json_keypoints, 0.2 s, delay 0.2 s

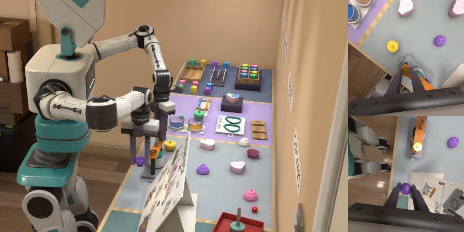R 345 -184 148, 0 0 -100, 99 -16 0, 36. L 411 86 117, 0 0 -100, 63 -77 0, 27. Base. Camera 444 -1747 1049, 1 91 -42, 100 0 4
{"right": {"points": [345.1, -184.4, 268.0, 317.7, -179.7, 147.9, 373.3, -188.7, 148.1]}, "left": {"points": [411.4, 85.9, 237.2, 426.0, 67.6, 117.2, 396.3, 104.0, 117.2]}, "base": [0.0, 0.0, 0.000]}

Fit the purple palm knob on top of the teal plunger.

{"right": {"points": [345.3, -184.2, 268.0, 322.6, -180.3, 147.9, 368.6, -187.8, 148.1]}, "left": {"points": [412.7, 86.7, 237.4, 415.2, 77.0, 117.4, 409.7, 96.3, 117.4]}, "base": [0.2, 0.1, 0.000]}
